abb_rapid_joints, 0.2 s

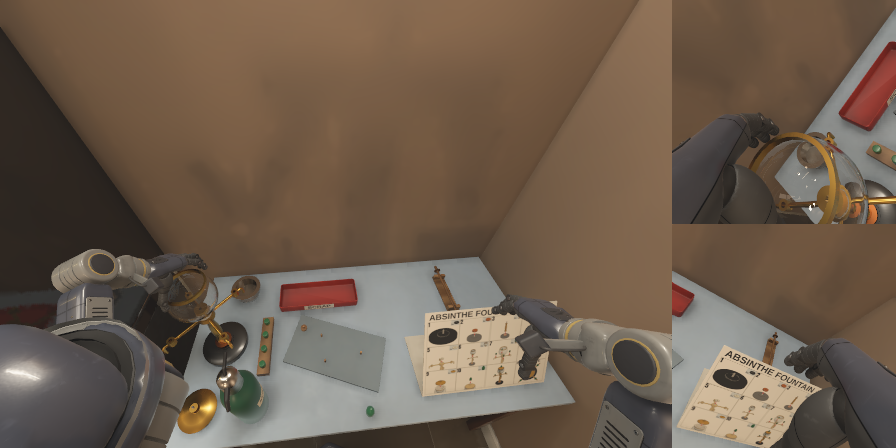R joints 49 22 -38 129 27 -108 -4, 403 -231 476, 0 0 -100, 98 20 0, 96, tips 15 -12 123, 21 106 124, 4 106 125, -13 107 122, -28 104 102. L joints 106 36 -57 93 56 -82 -38, 347 526 381, 0 0 -100, -100 0 0, 96, tips 15 21 117, 21 -115 119, 4 -115 120, -12 -116 116, -28 -112 96. Torso joints 832. Base. Head 18 43. Camera 112 27 959, 70 22 -68, 30 -95 0
T_ROB_R: MoveAbsJ [49.3,22.3,-37.5,128.9,27.1,-107.7,-3.6], vmax, fine, tool0;
T_ROB_R: g_MoveTo 96.0;
T_ROB_R: Set_thumb [15.0,-12.0,123.1];
T_ROB_R: Set_index [21.1,105.7,124.2];
T_ROB_R: Set_middle [4.0,106.4,125.3];
T_ROB_R: Set_ring [-12.5,106.7,121.6];
T_ROB_R: Set_little [-28.1,104.4,102.2];
T_ROB_L: MoveAbsJ [105.6,36.5,-57.5,93.0,56.3,-82.2,-38.3], vmax, fine, tool0;
T_ROB_L: g_MoveTo 96.0;
T_ROB_L: Set_thumb [15.0,21.2,117.5];
T_ROB_L: Set_index [20.9,-114.6,118.6];
T_ROB_L: Set_middle [4.1,-115.3,120.3];
T_ROB_L: Set_ring [-12.5,-115.7,116.2];
T_ROB_L: Set_little [-28.3,-112.4,96.5];
Set_torso [831.6];
Set_base [0.0,0.0,0.0];
Set_head [17.7,42.7];

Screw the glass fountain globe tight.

T_ROB_R: MoveAbsJ [49.3,22.2,-37.5,128.9,27.1,-107.7,-3.6], vmax, fine, tool0;
T_ROB_R: Set_index [21.1,105.6,124.2];
T_ROB_R: Set_ring [-12.6,106.7,121.6];
T_ROB_L: MoveAbsJ [97.2,23.4,-45.2,102.2,31.4,-82.9,-19.4], vmax, fine, tool0;
T_ROB_L: Set_thumb [15.0,21.4,117.4];
T_ROB_L: Set_middle [4.1,-115.1,120.4];
T_ROB_L: Set_ring [-12.4,-115.2,116.8];
T_ROB_L: Set_little [-28.3,-112.6,96.8];
Set_base [-0.1,-0.1,0.0];
